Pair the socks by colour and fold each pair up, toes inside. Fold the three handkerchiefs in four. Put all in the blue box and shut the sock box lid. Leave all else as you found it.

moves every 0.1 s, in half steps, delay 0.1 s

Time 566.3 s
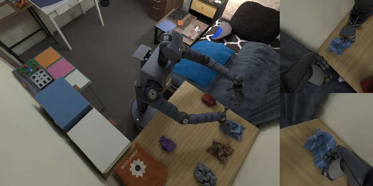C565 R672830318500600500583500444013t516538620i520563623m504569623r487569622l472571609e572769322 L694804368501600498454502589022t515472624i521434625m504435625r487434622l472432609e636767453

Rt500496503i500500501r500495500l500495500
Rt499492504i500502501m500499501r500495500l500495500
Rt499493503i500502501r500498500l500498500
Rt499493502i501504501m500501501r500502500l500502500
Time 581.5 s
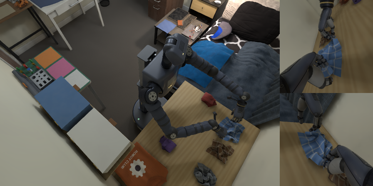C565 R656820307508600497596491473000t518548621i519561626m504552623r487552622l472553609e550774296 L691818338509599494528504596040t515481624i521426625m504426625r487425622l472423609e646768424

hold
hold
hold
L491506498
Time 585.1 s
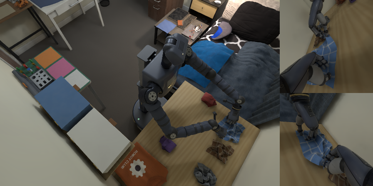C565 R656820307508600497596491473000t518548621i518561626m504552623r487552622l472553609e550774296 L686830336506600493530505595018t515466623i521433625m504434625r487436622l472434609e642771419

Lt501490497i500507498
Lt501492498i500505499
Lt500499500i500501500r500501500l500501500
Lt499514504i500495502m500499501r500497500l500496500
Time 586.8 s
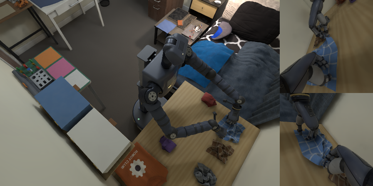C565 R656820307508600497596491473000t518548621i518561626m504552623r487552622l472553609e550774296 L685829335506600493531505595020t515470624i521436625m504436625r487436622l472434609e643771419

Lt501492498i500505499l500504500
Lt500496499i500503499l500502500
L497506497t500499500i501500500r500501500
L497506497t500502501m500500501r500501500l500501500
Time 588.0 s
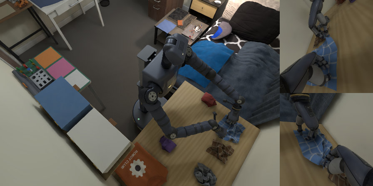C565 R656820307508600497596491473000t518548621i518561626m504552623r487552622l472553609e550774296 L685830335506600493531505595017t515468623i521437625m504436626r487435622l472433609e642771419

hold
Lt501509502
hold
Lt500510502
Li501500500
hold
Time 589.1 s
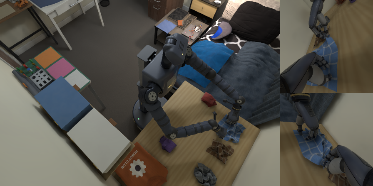C565 R656820307508600497596491473000t519548621i518561626m504552623r487552622l472553609e550774296 L685829335506600493531505595020t515470625i521436625m504436626r487435622l472433609e642771419

Lt500509501
hold
hold
Lt500509501
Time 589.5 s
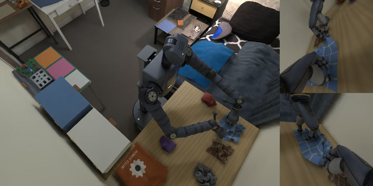C565 R656820307508600497596491473000t519549621i518561626m504552623r487552622l472553609e550774296 L685829335506600493531505595021t515471624i521436625m504436626r487435622l472433609e642771419

hold
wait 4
Lt500507502
hold
Lt500507501
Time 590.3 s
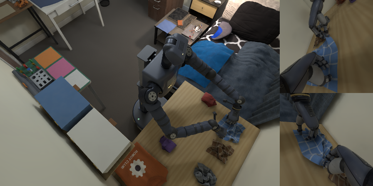C565 R656820307508600497596491473000t519549621i518561626m504552623r487552622l472553609e550774296 L685829335506600493531505595021t515472625i521436625m504436626r487435622l472433609e642771419

hold
hold
Lt500507501
hold
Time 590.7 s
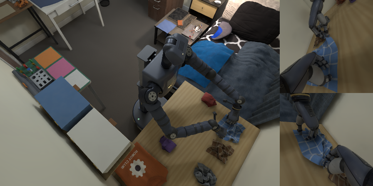C565 R656820307508600497596491473000t519549621i518561626m504552623r487552622l472553609e550774296 L685829335506600493531505595021t515471624i521436625m504436626r487435622l472433609e642771419

Lt500506501
hold
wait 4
L502504504t500506501
L502496504
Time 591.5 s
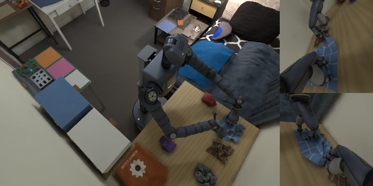C565 R656820307508600497596491473000t519549621i518561626m504552623r487552622l472553609e550774296 L685829335506600493531505595021t515471624i521436625m504436626r487435622l472433609e642771419

L502490504t500505501
L500486503t500504500i500496500m500495500r500496500l501496500
L500488503499498502500t500506499i500489500m500489500r500490500l501489500
L500496506499494502500r500490500l500490500
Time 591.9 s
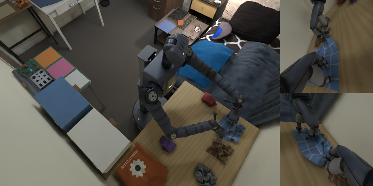C565 R656820307508600497596491473000t519549621i518561626m504552623r487552622l472553609e550774296 L686827336505600493530505595030t515478625i521433625m504433626r487432622l473431609e643771420

L502500507500494500500
L503500508500494500500t500501500
L505498507499492502500
L502498507499492502500
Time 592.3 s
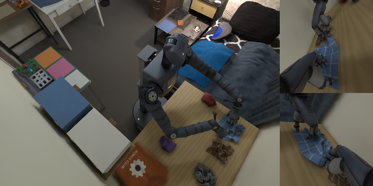C565 R656820307508600497596491473000t519549621i518561626m504552623r487552622l472553609e550774296 L687827338505600493525506597043t515482624i521425625m504425626r487424622l472422609e643772423

L502500510500492500500
L504500511500492500500
L503500508499494502500
L503500505499494502500
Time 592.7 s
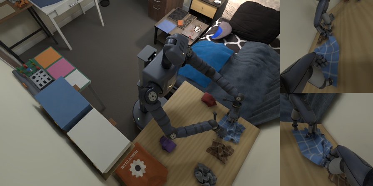C565 R656820307508600497596491473000t519549621i518561626m504552623r487552622l472553609e550774296 L687827339505600493520506598043t515482624i521425625m504425626r487424622l472422609e643773426

L500506503
L499512502
L500516500
L500514500
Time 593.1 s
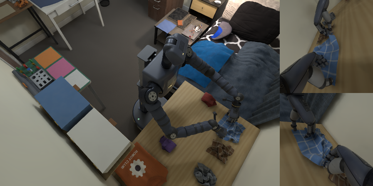C565 R656820307508600497596491473000t519549621i518561626m504552623r487552622l472553609e550774296 L687829340504600493518506598043t515482624i521425625m504425626r487424622l472422609e642774427

L500510500
Lt500499500
hold
hold
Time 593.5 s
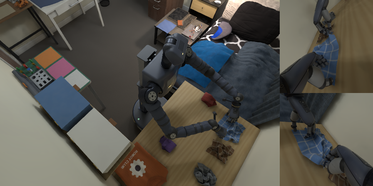C565 R656820307508600497596491473000t519549621i518561626m504552623r487552622l472553609e550774296 L687829340505600493517506598043t515482624i521425625m504425626r487424622l472422609e642774426

hold
Li500501500m500501500r500504500l500504500
Lt500494499i499503499m500502499r500507500l500506500
Lt500490499i499505499m500503499
Ll500503500
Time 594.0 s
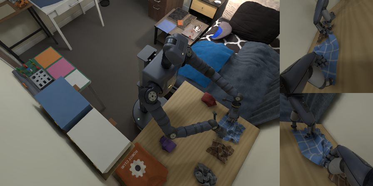C565 R656820307508600497596491473000t519549621i518561626m504552623r487552622l472553609e550774296 L688829340505600493517506598040t515481624i521427625m504426625r487429622l472427609e642774426

Li500503500m500502500l500502500
Lt501494499i500503500m500502500r500502500l500502500
L497508497t501494499m500503500l500503500
Lt501494499i500502500r500503500
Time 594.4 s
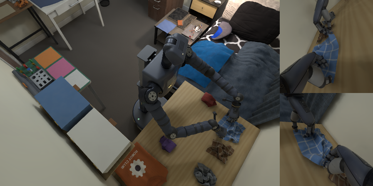C565 R656820307508600497596491473000t519549621i518561626m504552623r487552622l472553609e550774296 L688830340505600493517506598029t515474623i521432625m504430625r487432622l472430609e642774426

Li500502500m500502500l500502500
L497506500t501495500i500502500m500502500r500502500l500502500
Lr500502500
Lt501496500i500502500m500502500r500502500l501502500
L498506499t501496499i500502500m500502500r500502500l501502500
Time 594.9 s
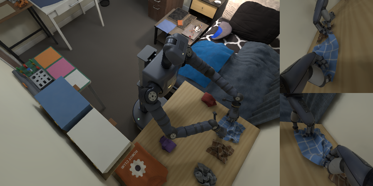C565 R656820307508600497596491473000t519549621i518561626m504552623r487552622l472553609e550774296 L687830340505600493517506598022t515470623i520434625m504432625r487435622l472433609e642774426

Lt501496499i500503500m500503500r500502500l500503500
Lr500502500
Lt500497500r500502500l500502500
Lt500497500i500501500m500501500r500502500
Li500502500m500502500l500501500
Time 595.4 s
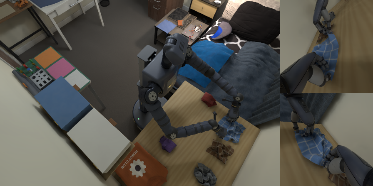C565 R656820307508600497596491473000t519549621i518561626m504552623r487552622l472553609e550774296 L687830340505600493517506598016t515467623i520437625m504435625r487438622l472436609e642774426

Lr500502500l500502500
Lt500507502i501497501m500498501r500495500l500495500
Lt500508502
Lt500509502
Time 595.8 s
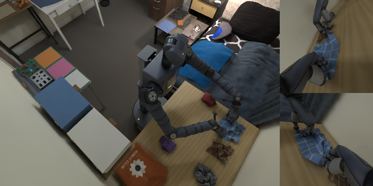C565 R656820307508600497596491473000t519549621i518561626m504552623r487552622l472553609e550774296 L687830340504600493517506598016t515467623i521437625m504436625r487437622l472435609e642774426

Lt500509502
Lt500509502
Lt500509502
Lt500509502
hold
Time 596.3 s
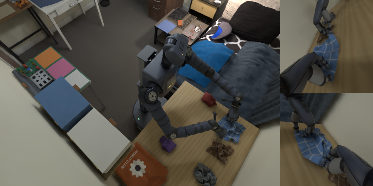C565 R656820307508600497596491473000t519549621i518561626m504552623r487552622l472553609e550774296 L687829340505600492518507598022t515471624i521435626m504434626r487434622l472432609e642774426

hold
hold
hold
Lt500507501
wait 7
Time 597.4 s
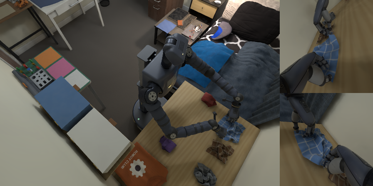C565 R656820307508600497596491473000t519549621i518561626m504552623r487552622l472553609e550774296 L687829340505600492517507598022t515472625i521435626m504434626r487434622l472432609e642774426

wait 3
Lt500507500
hold
hold
Lt500505501
hold
hold
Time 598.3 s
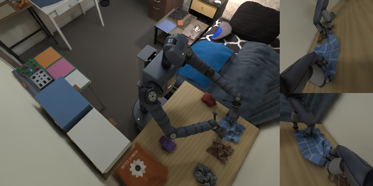C565 R656820307508600497596491473000t519549621i518561626m504552623r487552622l472553609e550774296 L687829340505600493517507598024t515473624i521435626m504434626r487434622l472432609e642774426

hold
hold
Lt500504502
hold
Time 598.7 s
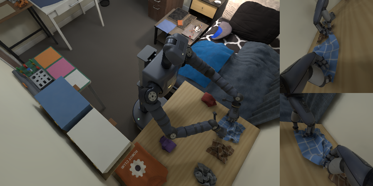C565 R656820307508600497596491473000t519549621i518561626m504552623r487552622l472553609e550774296 L687829340505600493517507598023t515473624i521435626m504434626r487434622l472432609e642774426

hold
Lt500504501
hold
Lt500504500
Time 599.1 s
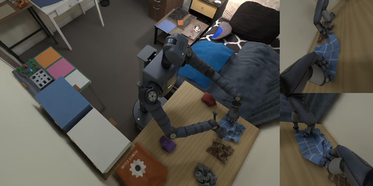C565 R656820307508600497596491473000t519549621i518561626m504552623r487552622l472553609e550774296 L687829340505600493517507598023t515472625i521435626m504434626r487434622l472432609e642774426

hold
Lt500503500
hold
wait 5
L500510503496500502500t500501501i500502500m500502500r500502500l500502500
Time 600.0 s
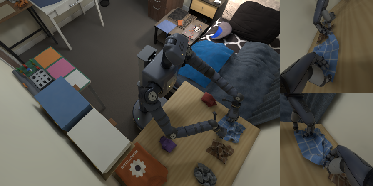C565 R656820307508600497596491473000t519549621i518561626m504552623r487552622l472553609e550774296 L687829340505600493517506598023t515472624i521435626m504434626r487434622l472432609e642774426

L500510503493500502500t500497499r500507500l500507500
L502510504492500501500t501492498i499505499m500503499
L500512503490500502500t501490498i499505499m500503499r500505500l500505500
L500510500492500503500
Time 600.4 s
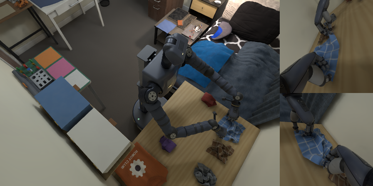C565 R656820307508600497596491473000t519549621i518561626m504552623r487552622l472553609e550774296 L688829340504599488517512598016t515468623i521439625m504437625r487441622l472438609e641775427

L497508497496500502500i500502499
L497508497497500500500t500497500i500502500m500501500r500502500l500502500
Lm500502500
Lr500502500
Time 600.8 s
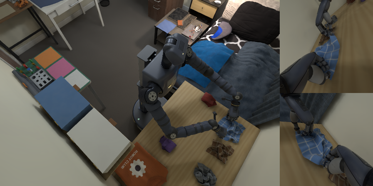C565 R656820307508600497596491473000t519549621i518561626m504552623r487552622l472553609e550774296 L688830340503599484517515597005t516461622i520443625m504439625r487443622l472441609e641776428

Lt500498500i500502500m500502500r500502500l500502500
Lt500498500m500502500r500502500
Lt500498499i500502499r500502500l501502500
Lt500498499i500502499m500502499r500502500l501502500
Lm500502500
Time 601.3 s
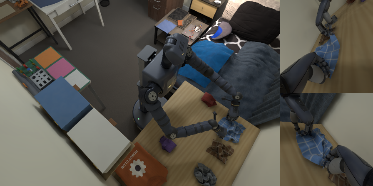C565 R656820307508600497596491473000t519549621i518561626m504552623r487552622l472553609e550774296 L688830340503599484517515597001t515459622i520444624m504442625r487446622l472443609e641776428

Li500502500
hold
hold
Lt500498500
hold
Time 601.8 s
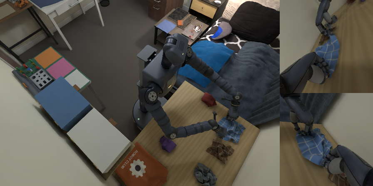C565 R656820307508600497596491473000t519549621i518561626m504552623r487552622l472553609e550774296 L687830340503599484517515597000t515459622i521445625m504443625r487447622l473445609e641776428

L499506502l500501500
Lt500497499i500503499r500501500
Lm500501499
hold
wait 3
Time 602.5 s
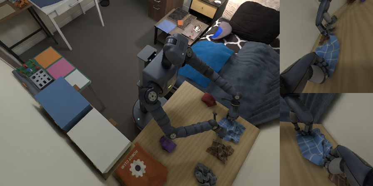C565 R656820307508600497596491473000t519549621i518561626m504552623r487552622l472553609e550774296 L688830340503599484517515597000t515459622i521445625m504443624r487448622l473446609e641776428

hold
Lt501490497i500507498m500504499
Lt503480491i499513495m500506498
L498504499t504474488i499516493m500508497
L498498499t504474487r500501500l500501500
L496492499t504473486i499517492m501508496
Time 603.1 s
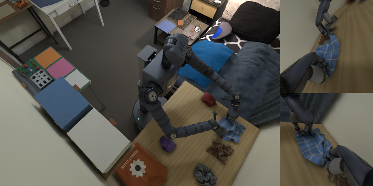C565 R656820307508600497596491473000t519549621i518561626m504552623r487552622l472553609e550774296 L687830340503599484517515597000t516458622i521444625m503444625r487448622l473446609e641776428

L497482500i499518492m501509496r500502500l500502500
L497476500e508490512
L497472500
L497474500t504473486
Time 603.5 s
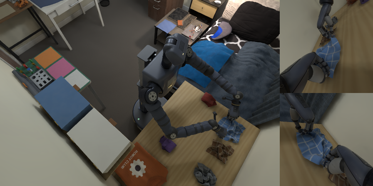C565 R656820307508600497596491473000t519549621i518561626m504552623r487552622l472553609e550774296 L687825340503599484517515597000t515458622i520443625m504445625r487450622l473448609e642774430

L497480500i500519492
L498484499
L498490499
hold
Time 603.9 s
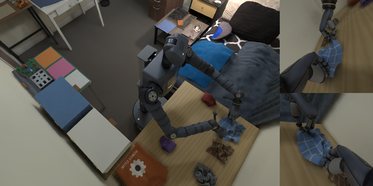C565 R656820307508600497596491473000t519549621i518561626m504552623r487552622l472553609e550774296 L686822340503599484517515597000t516458622i522444625m504445625r487450622l473448609e642774431

hold
hold
hold
hold
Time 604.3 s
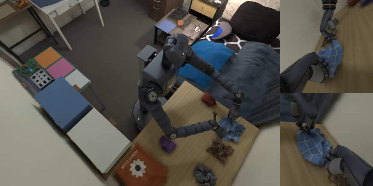C565 R656820307508600497596491473000t519549621i518561626m504552623r487552622l472553609e550774296 L686821340503599484517515597000t516458622i522444626m504445625r487450622l473448609e643774431

hold
hold
hold
hold
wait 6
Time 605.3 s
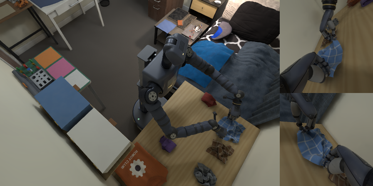C565 R656820307508600497596491473000t519549621i518561626m504552623r487552622l472553609e550774296 L686821340503599484517515597000t516458622i522444626m504445625r487450622l473448609e643774431

hold
hold
R502488501498498499500 L500488503500498500500
R502476501500494497500 L502474504499496502500
R503466500500492497500 L502464504500494503500
